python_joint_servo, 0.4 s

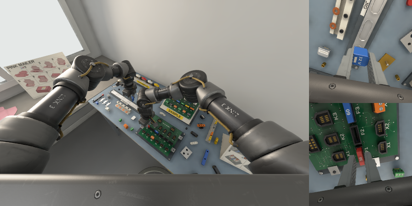R joints 80 -12 -118 74 -62 -3 -55, 459 49 63, 0 0 -100, -80 60 0, 18. L joints 88 2 -135 46 -54 28 -153, 660 180 117, 0 1 -100, 89 -46 -1, 27. Torso joints 901. Base. Head 0 52. Camera 126 1 740, 62 0 -79, 0 -100 0
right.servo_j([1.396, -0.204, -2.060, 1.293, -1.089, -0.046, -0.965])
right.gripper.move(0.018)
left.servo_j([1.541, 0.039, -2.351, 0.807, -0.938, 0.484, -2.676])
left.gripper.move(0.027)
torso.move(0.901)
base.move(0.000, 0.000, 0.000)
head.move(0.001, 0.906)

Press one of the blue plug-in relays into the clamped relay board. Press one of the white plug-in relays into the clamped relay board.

right.servo_j([1.457, -0.103, -1.945, 1.503, -1.199, -0.089, -0.636])
right.gripper.move(0.042)
left.servo_j([1.541, 0.037, -2.352, 0.806, -0.939, 0.485, -2.675])
left.gripper.move(0.000)
